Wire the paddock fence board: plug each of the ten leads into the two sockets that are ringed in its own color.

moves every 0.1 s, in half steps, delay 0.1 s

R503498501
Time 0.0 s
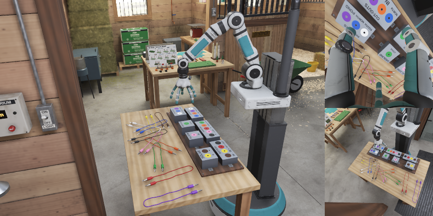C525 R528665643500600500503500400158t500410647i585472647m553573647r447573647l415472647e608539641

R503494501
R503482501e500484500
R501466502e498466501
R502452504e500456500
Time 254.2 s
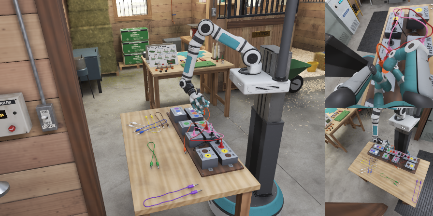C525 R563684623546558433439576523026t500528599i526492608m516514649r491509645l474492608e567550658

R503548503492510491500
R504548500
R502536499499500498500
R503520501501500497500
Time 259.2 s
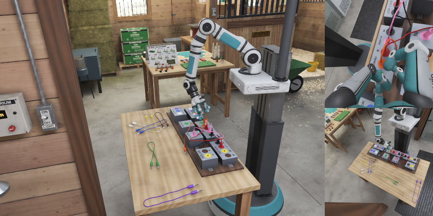C525 R562692623535580452422553532049t500528600i526492608m520528646r480529647l474492608e571543650

R501484497523488523500
R501484497523488523500
R501486497525488522500
R501486497525488522500
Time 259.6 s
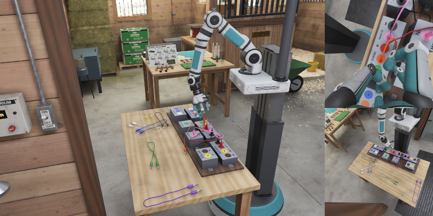C525 R562690623525591468412536532049t500528600i526492608m520528646r480529647l474492608e577536644

R501486497525488522500
R501486497525488522500
R501488497522488521500
R501490497520490520500
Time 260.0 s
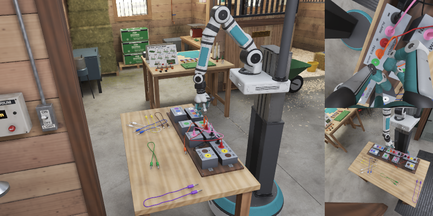C525 R562688622511599488405514528049t500528600i526492608m520528646r480529647l474492608e585529636

R498492496518492516500
R499496498510494509500
R501498502
hold
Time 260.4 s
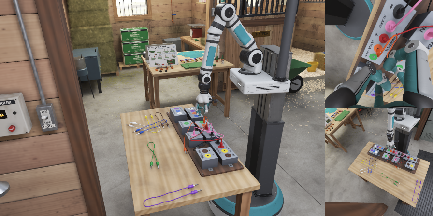C525 R561686621500600500403500523049t500528600i526492608m520528646r480529647l474492608e590526630

hold
hold
R503498501
Rt500490523m498497500r502496500
Rt500478535
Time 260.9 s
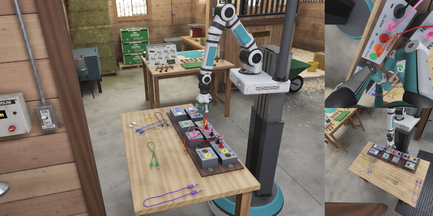C525 R561686622500600500403500523049t500528600i526492608m520528646r480528647l474492608e590526630

Rt500480528
Rt500481515
Rt500481510
Rt500480510
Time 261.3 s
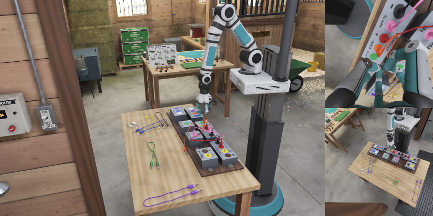C525 R561686622500600500403500523030t500507632i526492608m518525646r482525647l474492608e590526630

Rt500479509
Rt500479507
Rt500482504
Rt500489502
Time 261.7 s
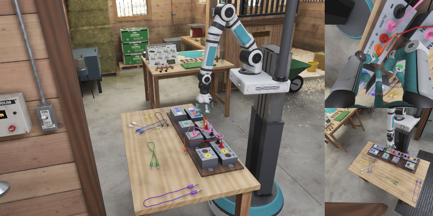C525 R561686622500600500403500523039t500479644i526492608m518525646r482525647l474492608e590526630

hold
Rt500498501
Rt500498501
R501512502
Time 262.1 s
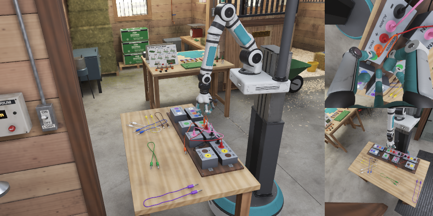C525 R561686622500600500403500523044t500471646i526492608m518525646r482525647l474492608e590526630

R503536503
R503546503
R503538503
R502522504
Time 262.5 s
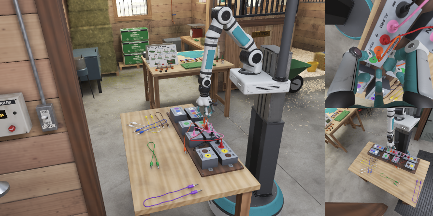C525 R561693622501600500403501523045t500470647i526492608m518525646r482525647l474492608e584531629

hold
hold
R503498501
hold
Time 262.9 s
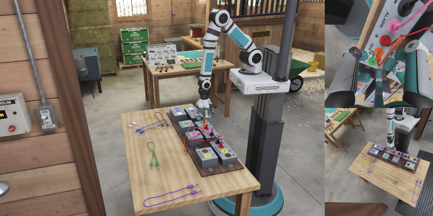C525 R561696622500600500403500523045t500470647i526492608m518525646r482525647l474492608e582533628

Rt500512502m495493501r505493501
hold
Rt500513501m495493501r505493501
Rt500512498m495493500r505493500
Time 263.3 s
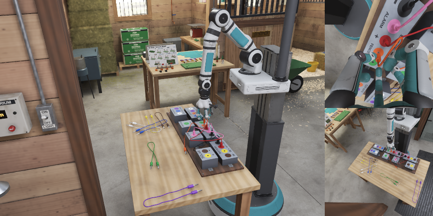C525 R561696622500600500403500523031t500480649i526492608m515520647r485520648l474492608e582534628

Rm495493500r505493500
Rm495493500r506492498
Rt500504499m494492498r507490497
Rt500505499m493490497r507490496
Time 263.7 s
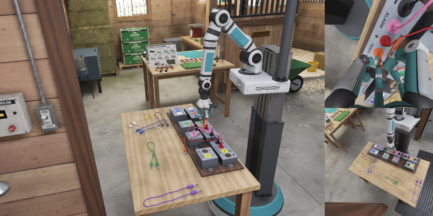C525 R561696622500600500403500523012t500489647i526492608m509513648r491512648l474492608e582533628

Rt500505498m494492496
Rt500505498m495494497r505495497
Rt500505497m492491494r507493495
Rm490488492r509490492
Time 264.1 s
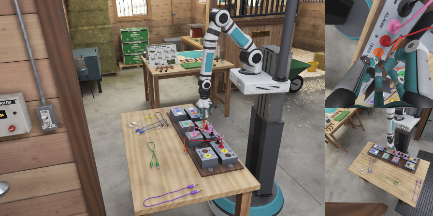C525 R561696622500600500403500523003t500490647i526492608m506507647r495506646l474492608e582533628

Rt500505496m490488491r512488490
R501502502t500505495m488487489r513488488
R501506502t500507494m488487488r514489488
R503510501t500509494m486488488r514490488
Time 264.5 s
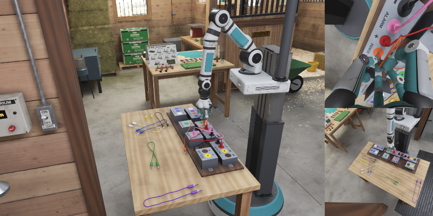C525 R561696622500600500403500523000t500487647i526492608m505504645r496503645l474492608e581534628

R503514503
R503520503t500506500m497500499r503501499
R503522503t500509500m497500498
R504522500t500512498m495500497r504501499
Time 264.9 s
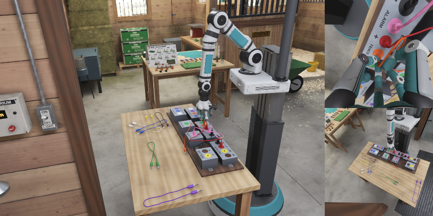C525 R561699622500600500403500523001t500488647i526492608m505505646r496504645l474492608e579536627

R503524501t500512497m492497495r505498497
R499524503t500510495m491492492r506494495
R496526502t500508493m489488490r508491493
R496520502t500503494m489487490r509488492
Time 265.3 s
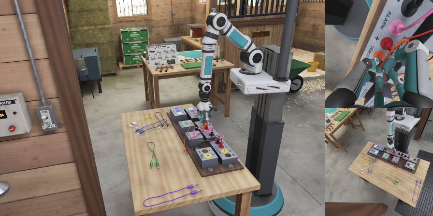C525 R562701622501600500403500523002t500492648i526492608m505508646r496508646l474492608e577538627

R498508501
R501498502500502500500
R503494501t500503500m498498499r503498499
R503492501t500506500r503499499
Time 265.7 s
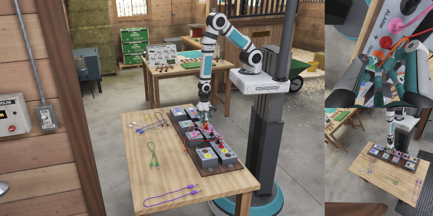C525 R561701622501600500403500524001t500487647i526492608m505505645r495504645l474492608e578538627

Rt500508499
Rt500511497m497498498r504498497
Rt500512494m496496497r505497496
Rt500512492m494493495r507496494
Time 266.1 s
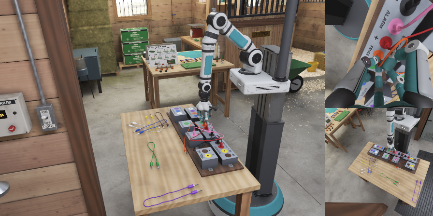C525 R561700622501600500403500524002t500490649i526492608m505507646r495506646l474492608e578537627

Rt500489499m505507501r495507501
Rr495507501
Rt500488499m505507501r495507501
Rt500488497m505507500r495507500
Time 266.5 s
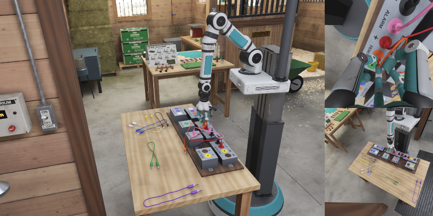C525 R561700622500600500403500524017t500480648i526492608m509512647r491512646l474492608e578537627

Rt500487499m505507500r495507500
Rt500491500m505507500r495507500
Rt500496501m506508500r494509501
Rm505507500r495507501
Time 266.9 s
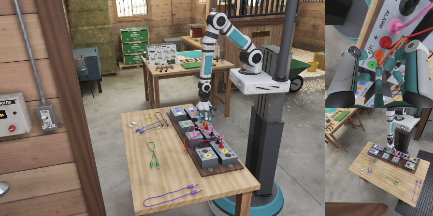C525 R561700622500600500403500524035t500469646i526492608m514518646r486518646l474492608e578537627

hold
Rt500501500r498503500
hold
hold
R503462501
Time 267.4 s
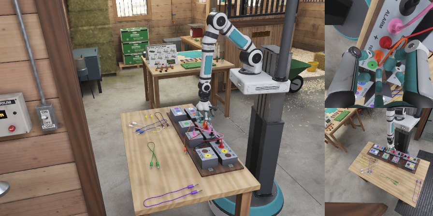C525 R561700622500600500403500524045t500469646i526492608m518524646r482524647l474492608e578537627

R503424501
R503410503
R502412504
R501414502
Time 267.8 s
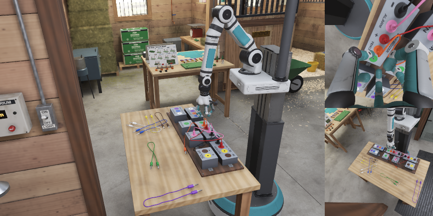C525 R561685622500600500403500524045t500470646i526492608m518524646r482525647l474492608e594524632

R501420502
R501450502
hold
hold
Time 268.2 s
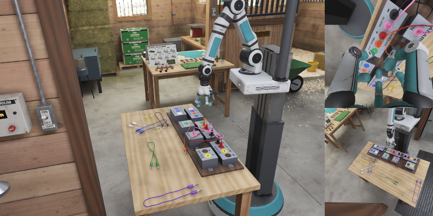C525 R561671622500600500403500524045t500470646i526492608m518524646r482525647l474492608e604517635

R501500502
B500501500
B501508500
B503521500
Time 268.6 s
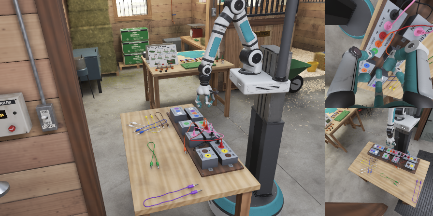C525 R561671621500600500403500524045t500470646i526492608m518524646r482525647l474492608e604517634

B505536500
B507547500
B507553500
B507553500
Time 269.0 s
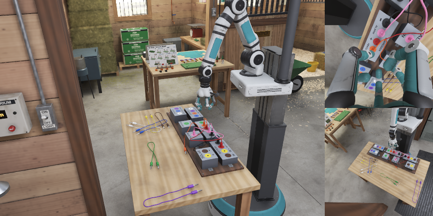C525 R560671608500600500403500524045t500470646i526492608m518524646r482525647l474492608e602517621

B507548500
B506539501
B503527500
B501513500
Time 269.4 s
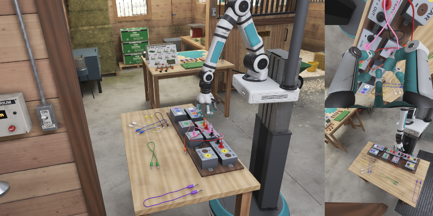C525 R557672584500600500403500523045t500470646i526492608m518524646r482525647l474492608e600517597

hold
hold
hold
hold
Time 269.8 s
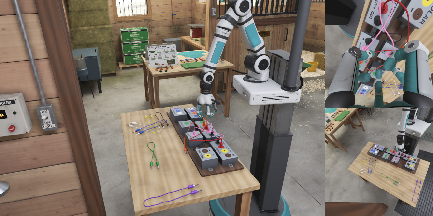C525 R557671584500600500403500524045t500470646i526492608m518524646r482525647l474492608e600517596

hold
hold
hold
hold
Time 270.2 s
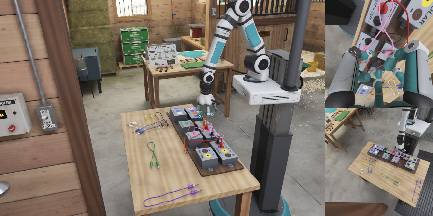C525 R557672583500600500403500523045t500470646i526492608m518524646r482525647l474492608e600517596

R501476502503516501500
R499454498505532502500
R497444497508536503500
R492446497507536501500
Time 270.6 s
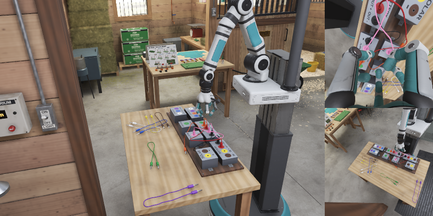C525 R556667583500600502406499535045t500470646i526492608m518524646r482525647l474492608e605515597

R486450493507536501500
R479454492507536501500
R472460486507536501500
R464468483508538503500
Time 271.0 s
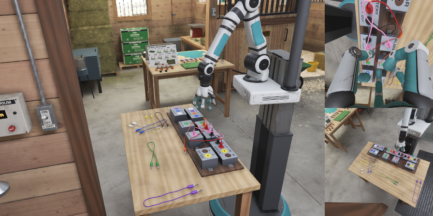C525 R553656581500600508419495559045t500470646i526492608m518524646r482525647l474492608e612513598

R459484481508538503500
R456500480507536501500
R458514479507536501500
R461522480505536502500
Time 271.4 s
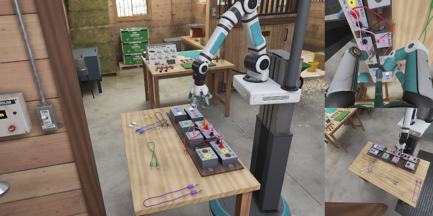C525 R545652577501599514439490579045t500470646i526492608m518524646r482525647l474492608e607515595

R464530483506536504500
R469536485508536503500
R472540486508538503500
R476540489506538504500
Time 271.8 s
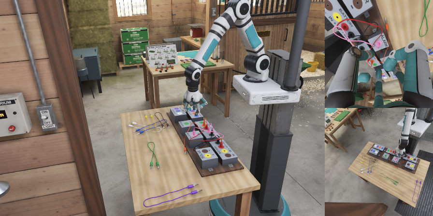C525 R536659572504598519463484592045t500470646i526492608m518524646r482525647l474492608e595521588

R478542490506536504500
R481546491505536502500
R483548492505536502500
R486546493508536503500
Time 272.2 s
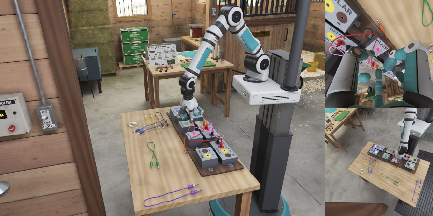C525 R531669569509597522491479597045t500470646i526492608m518524646r482525647l474492608e585529583

R489548494508536503500
R489550496506536504500
R490550498506536504500
R492548497505536502500
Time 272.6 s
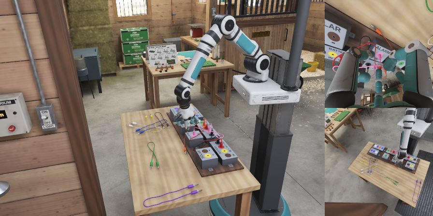C525 R528680568513596524518473595045t500470646i526492608m518524646r482525647l474492608e576539579

R495548498507536501500
R496550500508536503500
R496552500506536504500
R497550499506536504500
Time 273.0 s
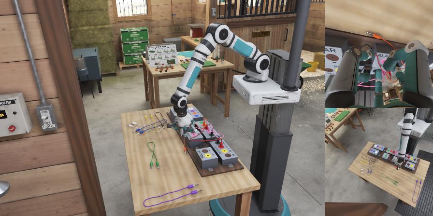C525 R526691567519595526544468584045t500470646i526492608m518524646r482525647l474492608e569549576

R498550501506536504500
R501546502505534502500
R502528504503520501500
hold
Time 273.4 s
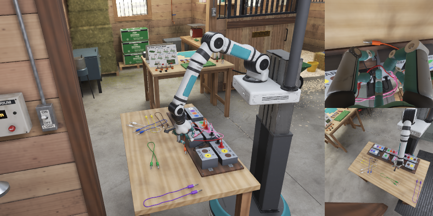C525 R525702566524594524565466567045t500470646i526492608m518524646r482525647l474492608e563559575

hold
R503498501500500500500
hold
Rt500510500m494492500r506492500
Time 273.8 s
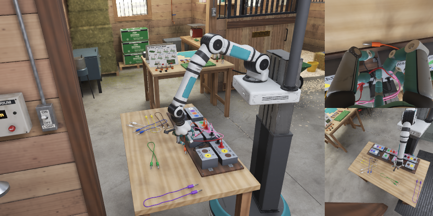C525 R525704567525594524567465565045t500470646i526492608m518524646r482525647l474492608e562560575

Rt500514501
Rt500524492
Rt500530480
Rt500530476
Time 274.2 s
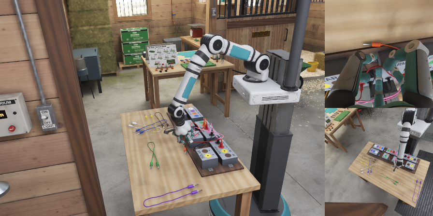C525 R525704567525594524567465565021t500489643i526492608m513517647r487518647l474492608e562560575

Rt500524478
Rt500518482
Rt500516479
Rt500511481
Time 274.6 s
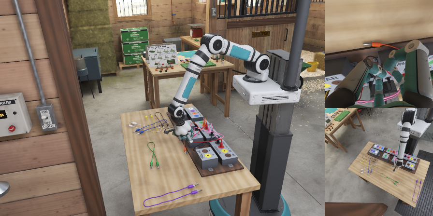C525 R525704567525594524567465565025t500519616i526492608m512516646r487518647l474492608e562560575

Rt500506487
hold
hold
Rr505493500
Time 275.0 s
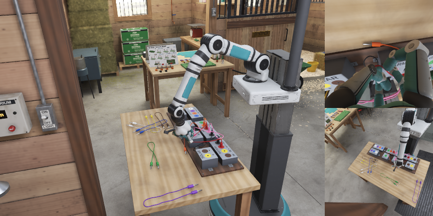C525 R525704567525594524567465565031t500528600i526492608m512516646r487518647l474492608e562560575

hold
Rr505493500
Rr505493499
hold
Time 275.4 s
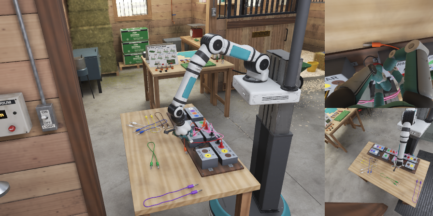C525 R525704567525594524567465565027t500528600i526492608m512516646r492513648l474492608e562560575

hold
hold
hold
hold
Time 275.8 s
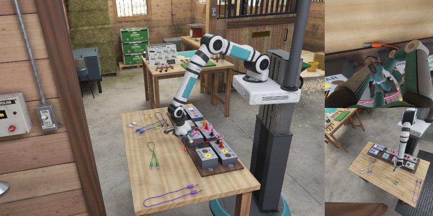C525 R525704567525594524567465565024t500528600i526492608m512516646r494510648l474492608e562560575

R503516501500498500500
R503534501501496502500
R502542499501496502500
R502542499498496501500
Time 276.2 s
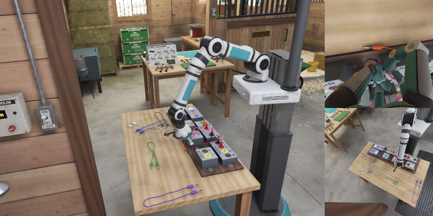C525 R525710566524594525566465567024t500528600i526492608m512516646r495510648l474492608e561565573

R501542502
R502536504
R503526503
R503516503
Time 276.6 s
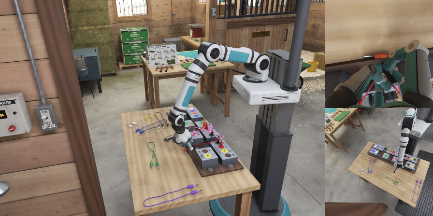C525 R525717566524594525565466568023t500528600i526492608m512516646r494508647l474492608e559570573

R503508501
R501502502
R496502502r499500500
R490502502
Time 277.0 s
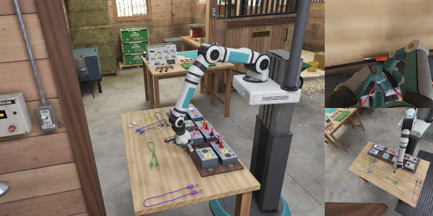C525 R525719566524594525565466568023t500528600i526492608m512516646r494508647l474492608e558572572

R483504501r499499499
R479506502r501496497
R477514501r504492495
R474520500r508487493
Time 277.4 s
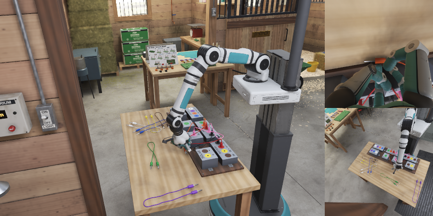C525 R521719566525594525565465567029t500528600i526492608m512517646r489515649l474492608e557575573

R462520503r508487494
R452520505
R451512508
R449510509500498504500m500500501
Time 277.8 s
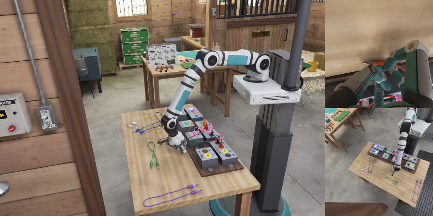C525 R514720566526593525565464567029t500528600i526492608m512517646r488515649l474492608e556580574

R449514513
R449512513
R452512514m499500500
R454506515m497499499r506492495
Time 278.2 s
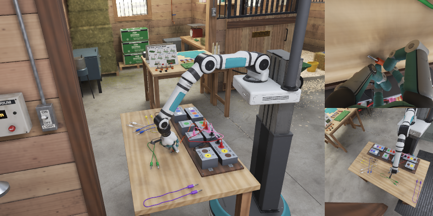C525 R502721568525594525565465567024t500528600i526492608m514518648r492505645l474492608e553589577

R456502519m495497497r506495496
R457500521m495495496
R457500521m495493496
R461500521m496492496
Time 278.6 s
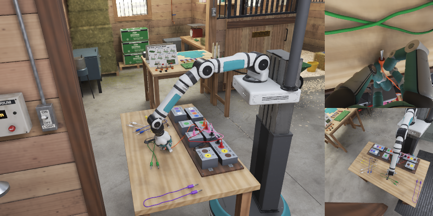C525 R492722572524594525565465568020t500528600i526492608m511517646r494500642l474492608e551597580

R478498514
hold
R504486500
R509468500
